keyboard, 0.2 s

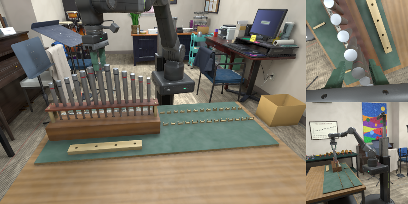R -216 211 690, 1 100 -1, -24 -1 -97, 47. Base. Camera 541, 0 48 88, 100 0 0

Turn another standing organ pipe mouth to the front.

> a4 r1 e6
